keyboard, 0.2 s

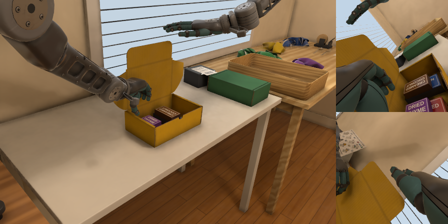R 82 253 990, -47 87 18, -88 -48 2, 29, tips 55 104 74, 27 143 97, 4 153 102, -18 145 98. L -71 412 848, 14 90 42, -40 44 -81, 53, tips 15 -13 124, 21 -80 125, 4 -80 125, -13 -81 122. Base. Camera 1271, 2 46 89, 100 -4 0

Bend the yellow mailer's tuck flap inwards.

R> a26 f9 s13 k6 e5 l1 L> a5 s1 i5 q5 l3 x1
